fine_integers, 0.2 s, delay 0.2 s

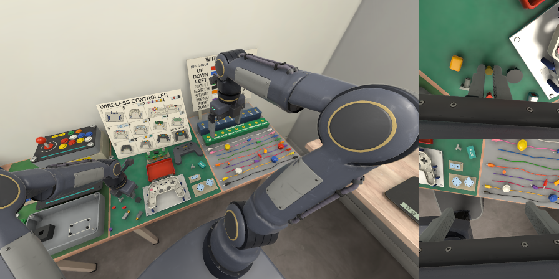R 338 -345 1124, 0 0 -100, 0 -100 0, 110. L 482 69 822, 0 0 -100, -84 -55 0, 12. Base. Camera 36 -48 1528, 53 -40 -75, -60 -80 0
33830,-34533,112418,-31404,18,23,11000,48183,6883,82181,27631,-14886,-38,1203,0,0,0

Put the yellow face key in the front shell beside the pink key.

33842,-34912,110312,-31398,-53,40,7000,48156,6856,83016,27631,-14887,-56,851,3,-4,-1
